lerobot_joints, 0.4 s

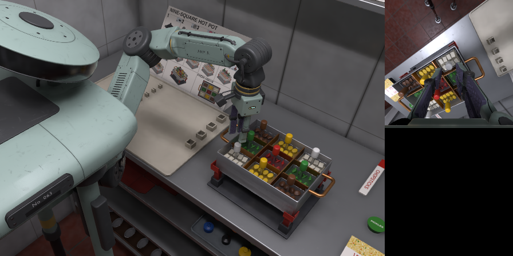R joints -27 118 63 107 -126 -104 -57, 539 -230 241, 0 0 -100, 56 83 0, 31. Torso joints 618. Base. Camera -165 -603 945, 59 45 -66, 64 -77 4
{"j1.pos": -27.4, "j2.pos": 118.3, "j3.pos": 63.5, "j4.pos": 106.9, "j5.pos": -125.9, "j6.pos": -104.0, "j7.pos": -57.0, "grip.pos": 26, "t1.pos": 617.6, "forward.pos": 0.0, "left.pos": 0.0, "turn_left.pos": 0.0}

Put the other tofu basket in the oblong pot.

{"j1.pos": -31.6, "j2.pos": 117.2, "j3.pos": 51.6, "j4.pos": 117.1, "j5.pos": -133.3, "j6.pos": -106.6, "j7.pos": -67.9, "grip.pos": 64, "t1.pos": 617.4, "forward.pos": -0.1, "left.pos": -0.1, "turn_left.pos": 0.0}
